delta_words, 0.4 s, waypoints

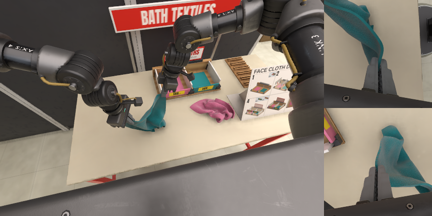R 7 509 396, -23 97 -7, 14 -4 -99, 3. L -128 511 254, 22 97 7, -14 10 -98, 3. Base. Head -12 58. Camera 720, 0 85 53, 100 0 0

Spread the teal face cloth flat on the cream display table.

R right 53 up 76 away 29 tipaway 1 ccw 3 tipleft 2 close 3 L right 3 up 77 away 79 tipaway 2 cw 11 tipright 1 close 3 B500500500
